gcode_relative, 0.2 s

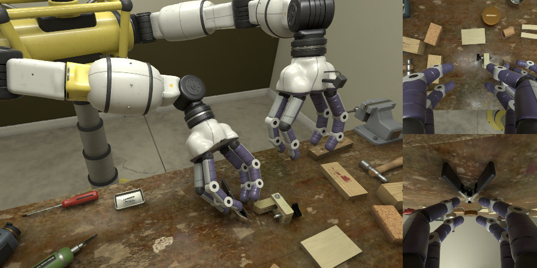R 938 156 962, 77 0 -64, 0 100 0, 50, tips 29 -39 234, 29 36 234, -29 30 232, -29 -31 232. L 972 355 1094, 33 -10 -94, -28 -96 0, 89, tips 29 58 235, 29 -58 234, -29 -58 234, -29 58 235. Camera 1258 -235 1534, -64 50 -58, 59 81 4

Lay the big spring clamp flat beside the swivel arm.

T1 G91 G1 X-7.8 Y-2.8 Z25.3 A0.0 B0.0 C0.0 S52.1
T1 M100 (thumb) 0.0 1.3 0.3
T1 M100 (middle) 0.0 1.5 0.8
T1 M100 (ring) 0.0 -1.0 0.8
T2 G91 G1 X0.0 Y0.0 Z0.0 A0.0 B0.0 C0.0 S89.7
